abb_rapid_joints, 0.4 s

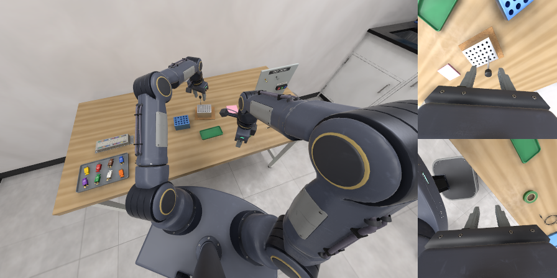R joints -63 36 -39 103 5 57 116, 389 -20 213, -1 0 -100, 100 -2 -1, 36. L joints 6 58 5 48 -23 65 -11, 685 261 146, 17 -5 -99, 24 97 -1, 50. Torso joints 538. Camera 41 20 738, 51 15 -84, 28 -96 0
T_ROB_R: MoveAbsJ [-62.5,35.7,-38.7,103.5,4.5,57.5,115.8], vmax, fine, tool0;
T_ROB_R: g_MoveTo 35.6;
T_ROB_L: MoveAbsJ [5.9,57.8,5.4,47.6,-23.2,65.3,-11.0], vmax, fine, tool0;
T_ROB_L: g_MoveTo 49.7;
Set_torso [538.0];

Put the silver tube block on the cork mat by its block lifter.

T_ROB_L: MoveAbsJ [4.5,46.9,5.4,58.7,-22.8,65.7,-9.0], vmax, fine, tool0;
